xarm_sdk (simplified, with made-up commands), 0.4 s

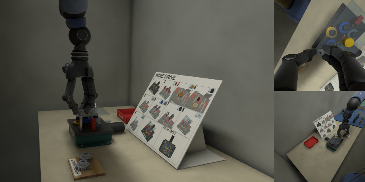R 518 -201 136, -1 0 -100, 87 49 -1, 15, tips 0 -19 176, 15 18 178, -15 19 178. Camera 341 -1029 323, 44 89 -14, 90 -44 3
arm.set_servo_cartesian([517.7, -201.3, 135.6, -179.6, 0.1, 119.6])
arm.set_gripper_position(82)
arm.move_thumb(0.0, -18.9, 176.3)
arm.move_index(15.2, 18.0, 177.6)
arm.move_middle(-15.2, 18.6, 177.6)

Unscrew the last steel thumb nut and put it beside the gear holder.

arm.set_servo_cartesian([520.1, -203.0, 136.2, -179.6, -0.2, 163.6])
arm.set_gripper_position(1)
arm.move_thumb(0.0, -8.4, 172.8)
arm.move_index(15.2, 11.5, 175.5)
arm.move_middle(-15.2, 11.1, 175.1)
